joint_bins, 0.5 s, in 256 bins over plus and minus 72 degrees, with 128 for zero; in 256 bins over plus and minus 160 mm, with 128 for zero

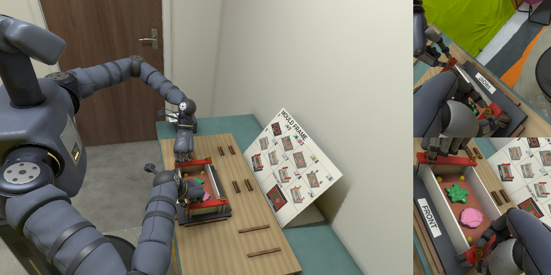R joints 77 53 -94 127 46 -58 53, 453 -110 107, 0 0 -100, 84 55 0, 6, tips 6 31 124, 17 61 125, 6 44 73, -10 41 64, -21 40 58. L joints 88 44 -103 100 120 -56 -65, 458 103 107, 0 0 -100, 30 95 0, 8, tips 23 -31 124, 15 -66 126, 6 -43 73, -10 -40 65, -21 -39 58. Torso joints 707. Base. Camera 328 -667 847, 23 75 -62, 97 -24 7

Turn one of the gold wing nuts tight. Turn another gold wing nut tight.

127 127 129 130 124 122 136 9 128 128 128 128 128 128 128 128 128 128 128 128 128 128 128 127 127 130 126 130 124 122 16 128 128 128 128 128 128 128 128 128 128 128 128 128 128 128 127 128 128 128
